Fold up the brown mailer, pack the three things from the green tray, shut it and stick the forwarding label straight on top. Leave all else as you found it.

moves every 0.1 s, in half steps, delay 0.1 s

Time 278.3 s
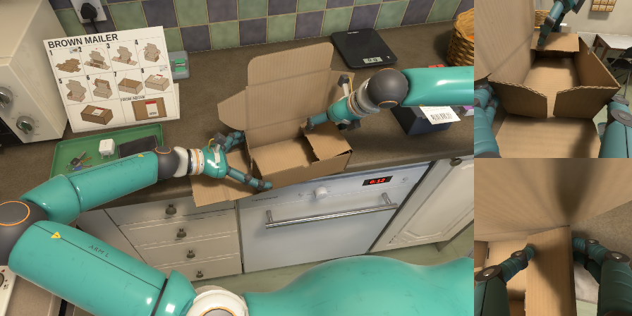C552 R545646392470585544594519527053t500465645i512534647m488536647e635593351 L502652368589534529530502405126t500581641i512416639m488416640e410599297

R502508502502502492500i500497500m500496500
R502510500504500492500t500515496i500488497m500486498 Li500505502
R502510500504500492500t500525491i500480494m500478495
R504510502502500492500t500526490i500477493m500478494e490494503
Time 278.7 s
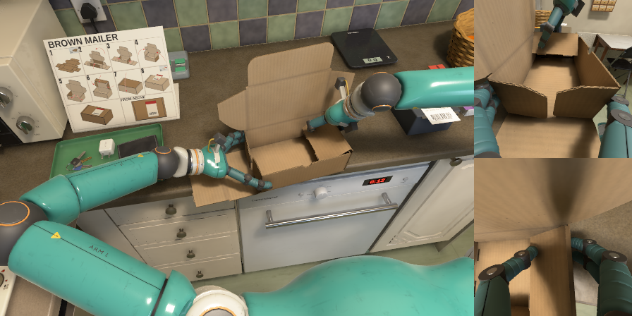C552 R546648392476586546595512527037t500475644i512528646m488530646e633592352 L502652368589534529530502405126t500581641i512416639m488417640e410599297

R502510502502500492500t500518493i500479494m500480495e488492503 Lt500496502
R500510498502498492500t500513496i500478493m500479494
R500510498502498494500t500510498i500481494m500482495
R500512498t500510497i500482494m500484495
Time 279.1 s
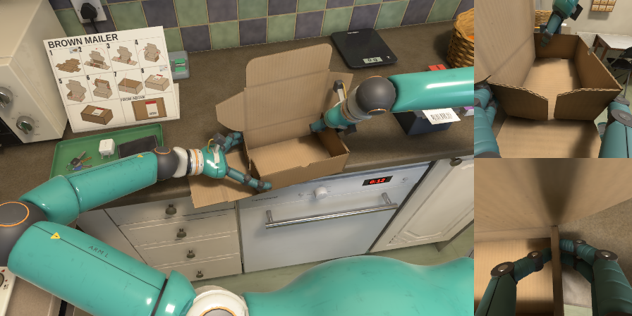C552 R547650393482586547596506527004t500493638i512514642m488515643e631591352 L502652368589534528530502405126t500582641i512417639m488417640e410599297

R502514498t500512496i500482494m500484495
R502518498t500513495m500484494 Lt500495503i500503502m500501500
R504520500t500514494i500482493m500484494
R506522500496500502500
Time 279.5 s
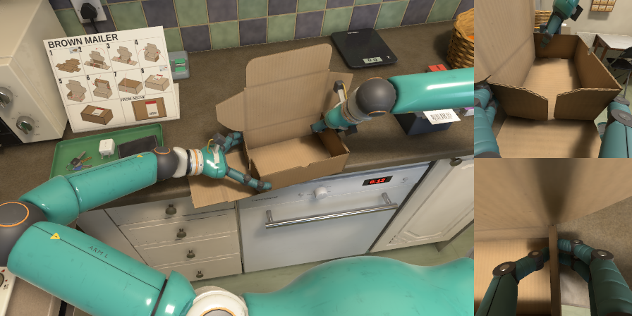C552 R548650393482586548596505527003t500492640i512512643m488513643e632591352 L502652368590534528530502405126t500582641i512417639m488417640e410599297

R508524502494500508500t500515493 Lm500500501
R510524501493500514500t500518491i500484494
R512524501491500517500
R512524503491500515500 Lt500495502
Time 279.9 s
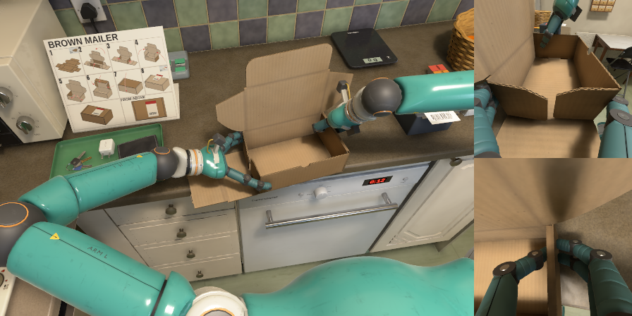C552 R548650393474585547595514528003t500491641i512510643m488512643e637594350 L501651368590534528530502404126t500581641i512416639m488416640e410599297

R514524503491500515500
R514524503491502515500
Lm500502500
hold
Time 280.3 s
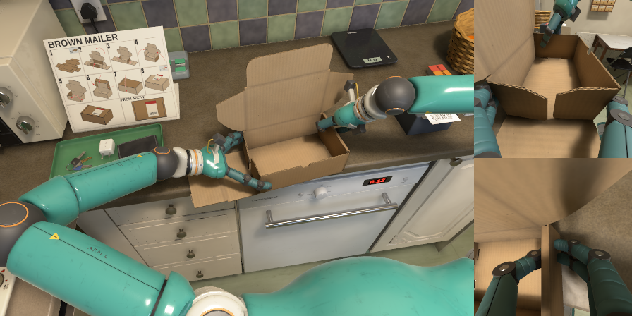C552 R549650393465583543593525527004t500489642i512508643m488511643e642596348 L502651368590534528530502404126t500581641i512416639m488416640e410599297

Li500505502
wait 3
Lt500496502m500501501
hold
hold
R508522502498502492500 Li500504502
R506522502501502482500
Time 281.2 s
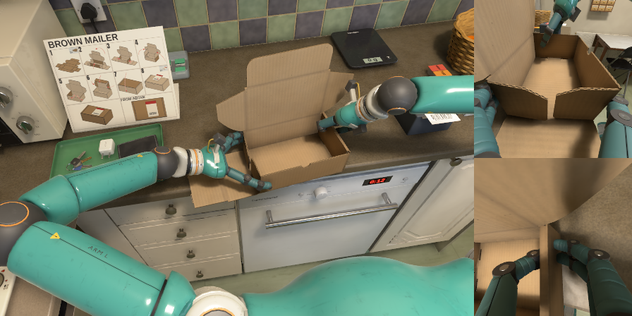C552 R549650393465583543593525527004t500488643i512508643m488510643e641596348 L502652368590534528529502404126t500581641i512417639m488416640e410599297

R506522502503502478500
R506520500503502478500
R504520500503502478500e467486514
R504520500501500478500e465484512
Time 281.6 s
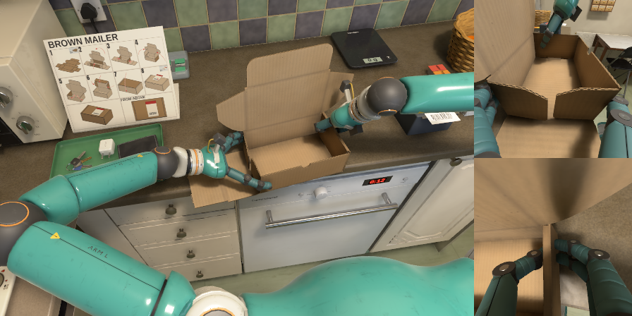C552 R549650393477585547596510528003t500489642i512509643m488510642e634592351 L502652368590534528530502404126t500581641i512417639m488416640e410599297

R504520500501500478500 Lt500497502
R504518500503502480500
R506518500501502486500
Li500503502
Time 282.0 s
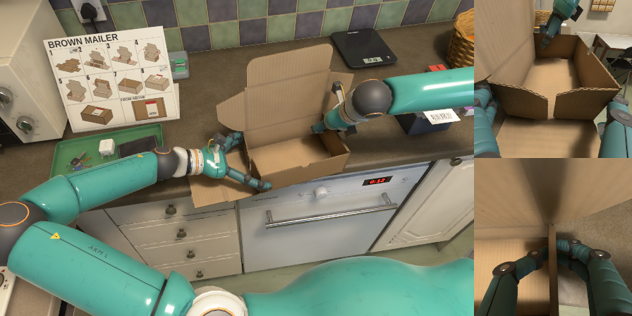C552 R549650393489586550596496527003t500490642i512510644m488510643e628589353 L502652368590534528530502404126t500582641i512417639m488417640e410599297

Ri500484493
Lt500495502
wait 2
Rt500515492i500487494m500490496 Lt500496501
Rt500512494i500489495m500493497
Rt500510496i500491496m500494498
Rt500509497i500492497m500495499
Rt500508497m500496498 Li500504501
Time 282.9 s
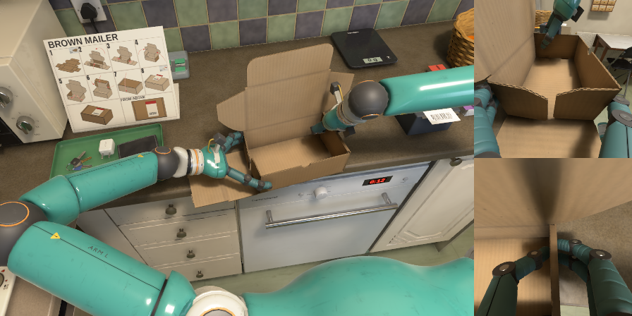C552 R549650393490586551596495527004t500489642i512511643m488510643e628589353 L502652368589534529530502405126t500581641i512416640m488417640e410599297

Rt500508497i500493498m500496499
Rt500508497i500494498m500497499 Lt500497502
Rt500507497m500498499
Lt500503499i500496499m500499500
Rt500507498 Lt500501500i500498500m500502501
Rt500508497i500493498m500496499 Lt500499500
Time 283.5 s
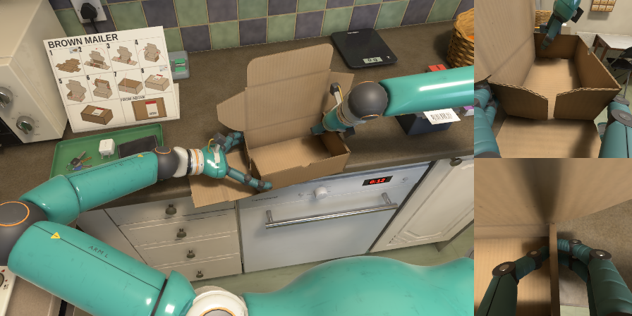C552 R549651393491586550596495527005t500489642i512511644m488510643e628590353 L502652368589534528530502405126t500583640i512415639m488416640e410599297

Lt500499500m500501500
R504512502t500508497
R504514502504500502500t500507498i500494498m500497500 Lt500500501m500500501
R504516500508500506500m500498500 Lt500497502i500503502m500503502
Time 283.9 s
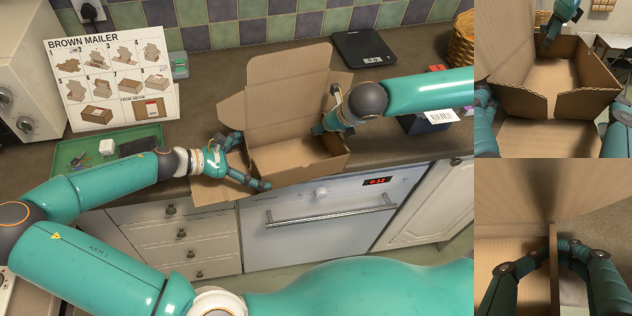C552 R549651393490585552596495527005t500489643i512510644m488510643e628590353 L502652368589534529530502405126t500583640i512414639m488416640e410599297

R504516500510500507500t500506499 Lt500494504i500505503m500505503
R504516500510500507500t500506498i500495499 Lt500496502i500503501m500503501
R504516500510500505500t500507498i500494499m500497499 Lt500498501i500501501m500501501
R504514500510500505500 Lt500499500
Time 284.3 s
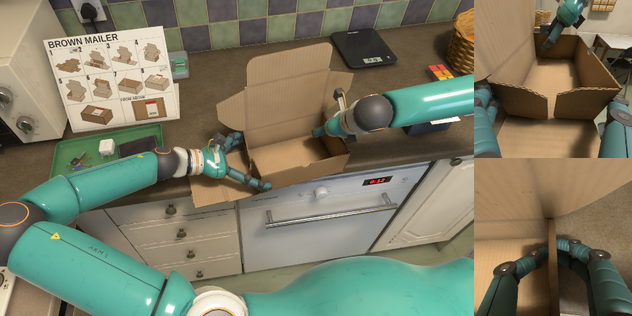C552 R549653393485579559596497527005t500488643i512510644m488510644e631592353 L502652368589534529530502405126t500583641i512415639m488417641e410599297

R504512500510500507500 Lt500501500i500499500m500499500
R502514500508500508500m500496499
R502512502504500504500
Lt500499500
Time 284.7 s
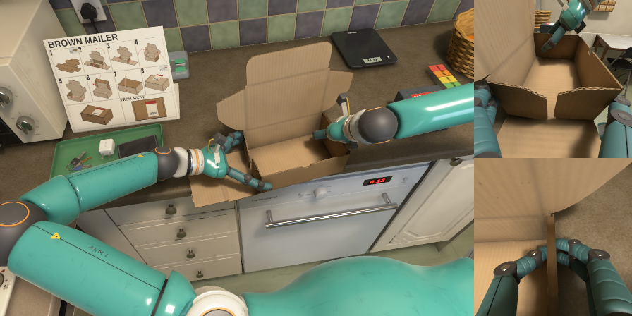C552 R549653393482574565596500527005t500489644i512510645m488511644e633593353 L502652368589534529530502405126t500585640i512413639m488415640e410599297

Lt500499500
hold
Li500500499
hold
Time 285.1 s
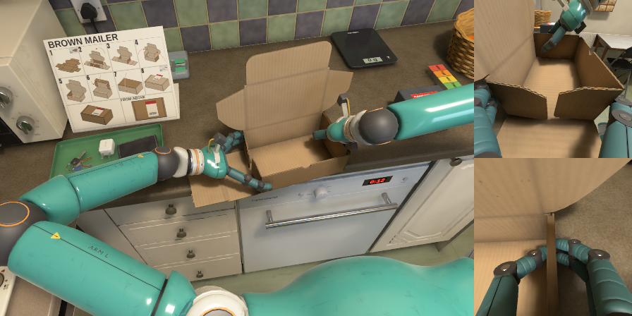C552 R549653393482574565596500527005t500489644i512510645m488511644e633593353 L502652368589534529530502405126t500585639i512413638m488415640e410599297

Ri500493498
R502510502t500506498i500494498m500497499 Lt500500501i500500501
R502512504t500505499
R500514506t500504499i500495498m500498500 Lt500499500i500501501
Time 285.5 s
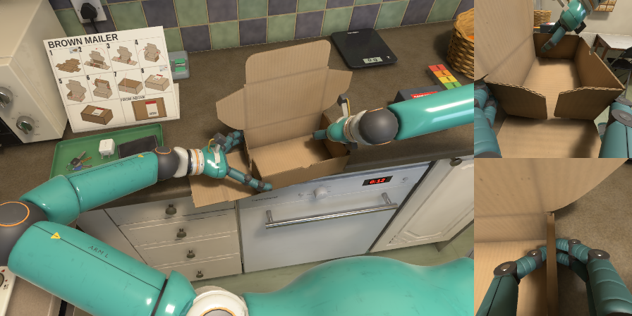C552 R549654393482574565596500527005t500488644i512510645m488511644e633593353 L502652368589534529530502405126t500587639i512411637m488415640e410599297

R500512506 L500500502
R500510504500500500500i500496499
R500510504 Lt500499501
R500512506
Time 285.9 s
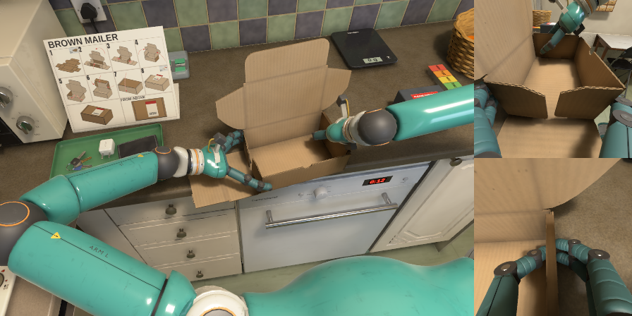C552 R549655394482574565596500527006t500488644i512510645m488511645e633594353 L502651368589534529530502405126t500586638i512411637m488415640e410599297

R500512506t500504499i500496499
hold
hold
R500506502
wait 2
R502502500t500510496i500492497m500494498 Lt500499500i500501500m500501500
R502500498t500516493i500487495m500489496 Lt500499500i500500501m500500501
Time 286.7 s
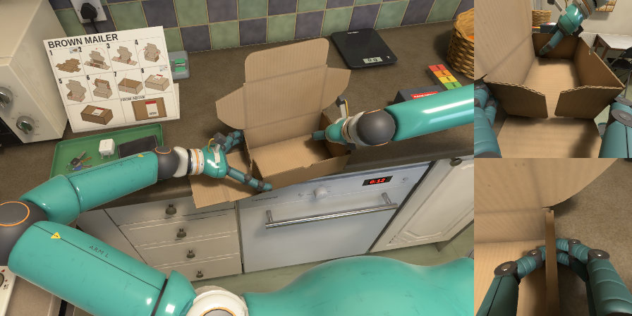C552 R549655394482574565596500527005t500488644i512510645m488511645e632594353 L502652368589534529530502405126t500587638i512411637m488415640e410599297

R502500500498500504500
R502500500498500508500t500511495i500491496m500493497 Lt500496502i500503501m500504502
R502500500499500510500 Lt500492505i500508504m500509504
R500500500497500510500 Lt500491505i500508504m500509504
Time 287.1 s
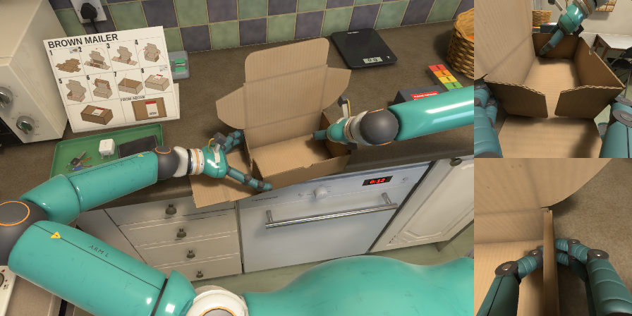C552 R549655394478574564596505527004t500489644i512510645m488511645e635595352 L502652368589534529530502405126t500586639i512412638m488416641e410599297

R500500500497500510500t500510496i500492497 Li500506503m500507503
R500500500497500510500 Lt500495502i500503501m500504501
Rt500511495i500491497m500491497 Lt500498501i500500499m500502501
Rt500513494i500490496m500490496 Lt500499500i500498499m500501500
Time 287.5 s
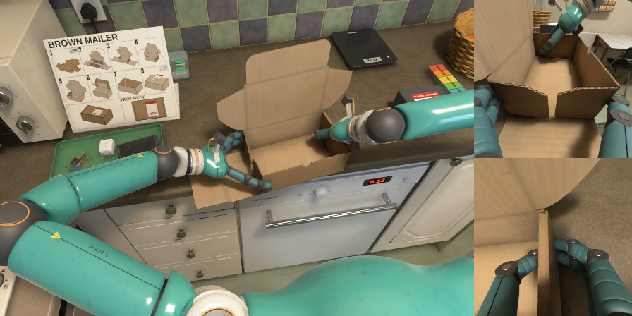C552 R549655394474574562596511527005t500488645i512509645m488511645e638597351 L502651368589534529530501405126t500583640i512415639m488418641e410599297

Rt500515492i500489495m500488495 Lt500498501i500500501m500502501
Rt500516492i500488495 Lt500495503i500503502m500505502
R500502500502500496500t500517492m500487495e490490501 Lt500493504i500506503m500507503
R498502500503500490500 Lm500506503
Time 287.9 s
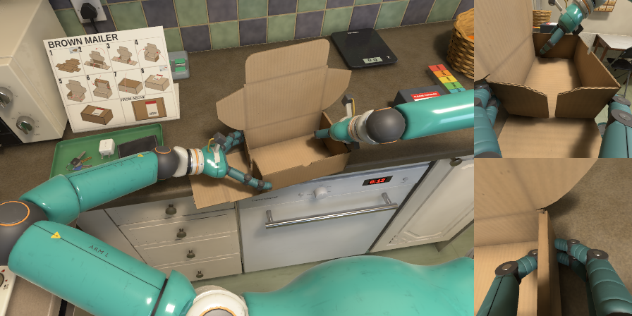C552 R549656394475574563596510527004t500489645i512509645m488511645e637596351 L502652368589534528530501405126t500583640i512415639m488418641e410599297

R498502500503500486500 Lt500494503i500503502
R498504500503500486500 Lt500497502i500501501m500503502
R498504500505500486500 Lt500499500i500499500m500502501
R498506500505500486500 Lt500499500m500502501
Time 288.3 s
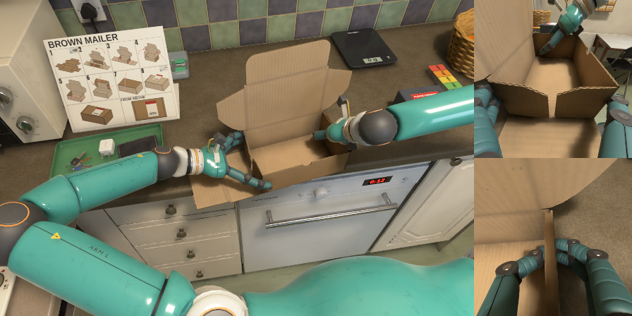C552 R549655394483574565596499527004t500489644i512510645m488510645e632594353 L502651368589534529530501405126t500583641i512414639m488418642e410600297

R498506500503500486500 Lt500500499i500499500m500501501
R500508500503498486500i500486494m500488495 Lt500501500
R500508500 Lm500501500
R500506500500500496500 Lt500499501i500501500m500502501
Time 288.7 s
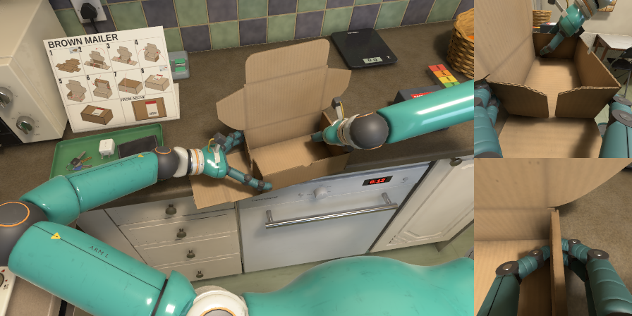C552 R549656394488573567596490527004t500490644i512511646m488510645e628593355 L502652368589534529530502405126t500585639i512412639m488417641e410600297

hold
Rt500515493i500484493 Lt500499501m500501501
hold
Lt500499500i500500499
Rt500513494i500487494m500490496 Lm500501500
R500508500500500502500t500510496i500489496m500492497 Lt500499500i500499500
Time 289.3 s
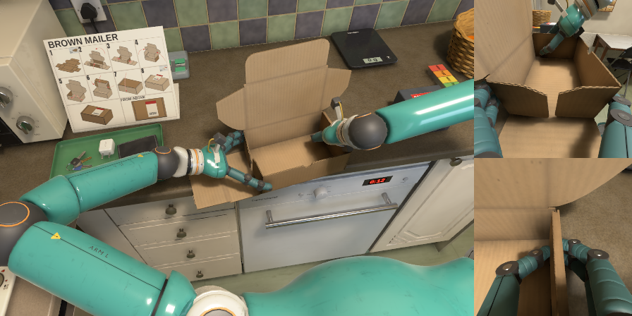C552 R549656394489573567596489527004t500490644i512511646m488510645e627592355 L502652368589535529530502405126t500585639i512413638m488416641e410600297

R500508500500498506500t500508496i500491496m500494497 Lt500499501i500500501
R500508500502498506500t500507498i500492497m500495498 Lt500495503i500503502m500504502
R500506500502498506500t500505498m500495498 Lt500491505i500507504m500507504
R500506502502498506500i500493497m500496498 Lm500508504
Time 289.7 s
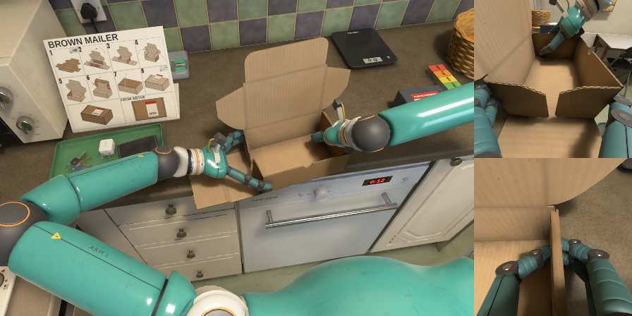C552 R549656394485571569596493528005t500489645i512512646m488511645e630594354 L502652368589534529530502405126t500585640i512413638m488417641e410600297

R500508502502498508500t500504498i500492497 Lt500494503i500505503m500506503
R500506502502498508500m500496499 Lt500497501i500502501m500503501
R500506502504498508500t500503499 Lt500499500i500501500m500502501
R500508502507496510500i500492497 Li500500499
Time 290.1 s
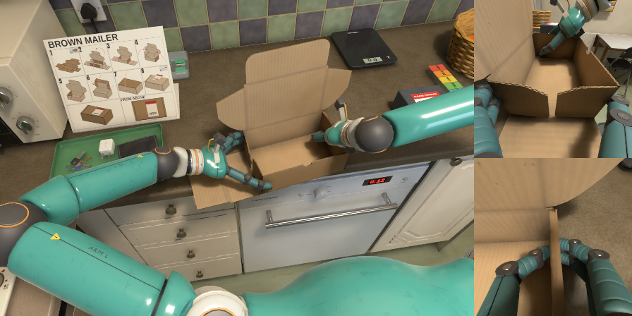C552 R549655394483570569596497527005t500489644i512512646m488512645e631594354 L502651368589534529530502405126t500584640i512414639m488418642e410600297

R500508502507496510500 Lt500500501m500501501
Lt500499501i500499500m500501500
Rt500502499i500493497 Lt500497501i500500501
Lt500497501m500501500
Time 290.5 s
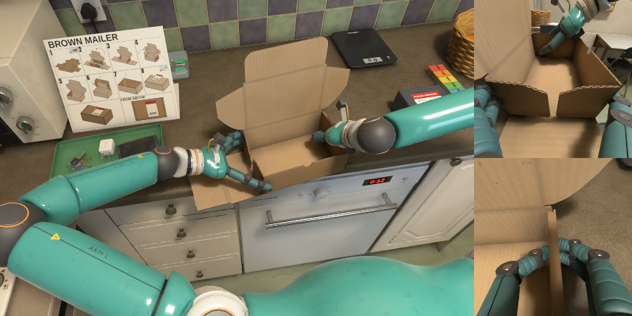C552 R549655394481569569596499527006t500489645i512512646m488512646e632595354 L502651368589534529530501405126t500586639i512413638m488417641e410600297

Lm500499500
Lt500497502i500503501m500500501
Lt500494504i500505503m500503502
Lt500492504i500506503m500507503
Lt500483507i500512505m500513505
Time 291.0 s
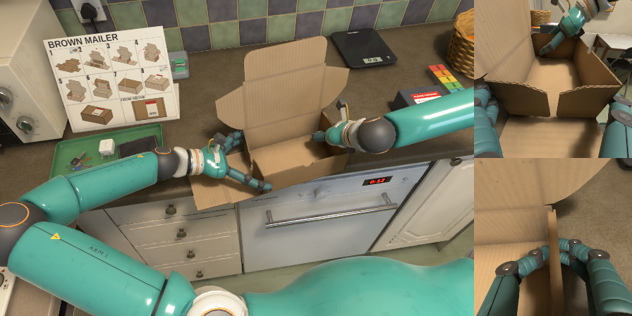C552 R549655394481569569596499527006t500489645i512512646m488512645e632595354 L502651368589534529530501405126t500585639i512414639m488418642e410600297

Lt500479509i500515507m500516506
hold
Lt500482507i500509504m500515505
Rm500495498 Lt500485505i500506502m500512504
Lt500489504i500502501m500508503
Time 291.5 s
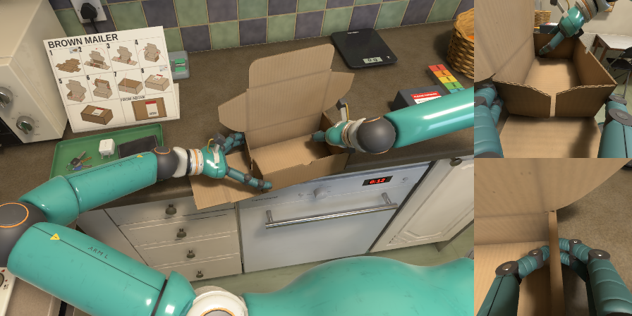C552 R549655394481570569596499527006t500489644i512512646m488512645e632595354 L502651368590534528530501404126t500580642i512421642m488422643e410600297

Lt500494503i500499500m500505502
Lt500497502i500497499m500503502
Lt500499501i500496498m500502501
Lt500499500i500496498m500501500
Lt500500499m500499500
hold
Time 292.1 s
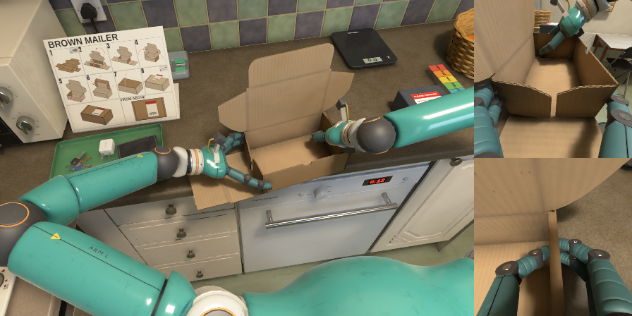C552 R549655394481569569596499527006t500489644i512512646m488512645e632595354 L502651368589534529530502405126t500584640i512416640m488420643e410600297

Lt500498501m500501500
Lt500492505i500505503m500507503
Lt500484507i500512505m500513504
Lt500474510i500519508m500519507
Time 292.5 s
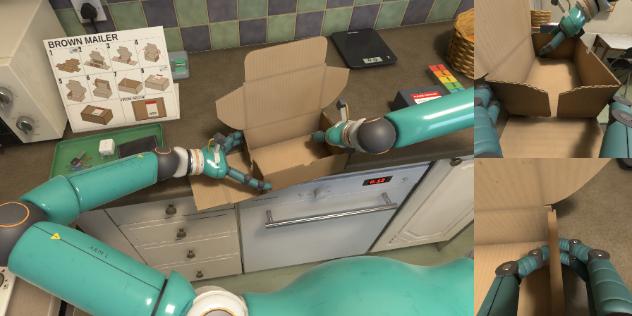C552 R549655394481569569596499527006t500489645i512512646m488512645e632595354 L502651368589534529530501405126t500583640i512417641m488420643e410600297

Lt500478508i500514506m500516506
Lt500482507i500507503
Lt500487505i500504501m500511504
R500510502508496506500 Lt500489505i500503501m500510504
R500512502510496505500 Lt500493503i500500501m500506502
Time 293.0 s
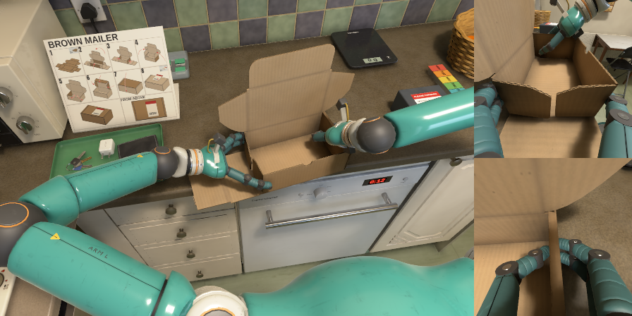C552 R549655394481569570596499527006t500489644i512512646m488512645e632595354 L502651368590534528529501404126t500581642i512421642m488422644e410600297

R500514502510496505500 Lt500496502i500497499m500504502
R502516502510496505500i500492497 Lt500498501i500497499m500502501
R502518502510496505500t500504499i500495499m500497500 Lt500499500i500497498m500501500
Lt500499500m500501500
